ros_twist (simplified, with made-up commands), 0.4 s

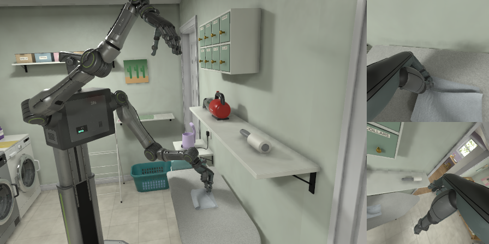R 709 43 1733, 0 0 -100, 100 0 0, 114, tips 18 -13 147, 25 124 148, 5 125 149, -15 125 145, -33 123 122. L 698 390 909, 26 -31 -91, -21 -94 26, 0, tips 19 -46 149, 22 -61 150, 7 -53 75, -12 -51 67, -26 -50 61. Camera 1395 -790 1710, -57 78 -26, 81 58 -5

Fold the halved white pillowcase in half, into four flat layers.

right_twist: {linear: {x: 0.000, y: 0.000, z: 0.000}, angular: {x: 0.00, y: 0.00, z: 0.00}}
right_gripper: {position: 0.114}
right_thumb: {thumb_x: 0.000, thumb_y: 0.000, thumb_z: 0.000}
right_index: {index_x: 0.000, index_y: 0.000, index_z: 0.000}
right_middle: {middle_x: 0.000, middle_y: 0.000, middle_z: 0.000}
right_ring: {ring_x: 0.000, ring_y: 0.000, ring_z: 0.000}
right_little: {little_x: 0.000, little_y: 0.000, little_z: 0.000}
left_twist: {linear: {x: 0.003, y: 0.008, z: 0.000}, angular: {x: 0.00, y: 0.00, z: 0.03}}
left_gripper: {position: 0.000}
left_thumb: {thumb_x: 0.000, thumb_y: 0.000, thumb_z: 0.000}
left_index: {index_x: 0.000, index_y: 0.000, index_z: 0.000}
left_middle: {middle_x: 0.000, middle_y: 0.000, middle_z: 0.000}
left_ring: {ring_x: 0.000, ring_y: 0.000, ring_z: 0.000}
left_little: {little_x: 0.000, little_y: 0.000, little_z: 0.000}
